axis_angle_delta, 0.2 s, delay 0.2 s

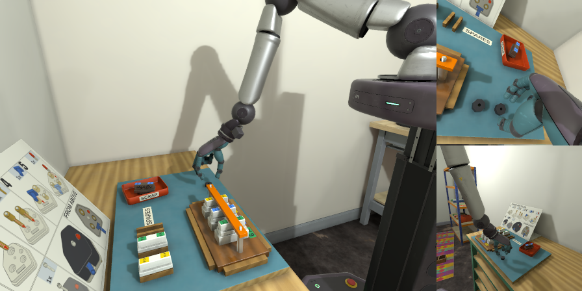R 537 -174 824, -1 0 -100, 100 -5 -1, 36, tips 15 21 125, 24 72 126, 6 72 125, -10 40 66, -22 39 60. Camera 566 554 1180, -8 -94 -33, -100 8 -1

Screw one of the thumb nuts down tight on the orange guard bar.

position: 0.1 -0.4 -0.7; rotation: -0.27 -0.12 -0.95 0.3; gripper: 3.5; index: 0.0 0.0 0.0; middle: 0.0 0.0 0.0; ring: 0.0 0.0 0.0; little: 0.0 0.0 0.0
